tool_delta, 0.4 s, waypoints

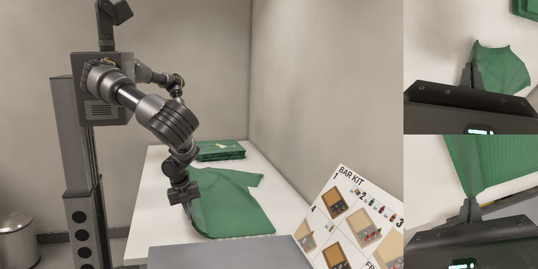R -48 570 917, 24 97 3, 96 -24 11, 4. L -120 572 1542, 24 97 3, 97 -24 10, 4. Base. Camera 1470, 0 27 96, 100 2 0

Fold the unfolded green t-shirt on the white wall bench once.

R500450525495500500502 L500450525495499500496 B500500500
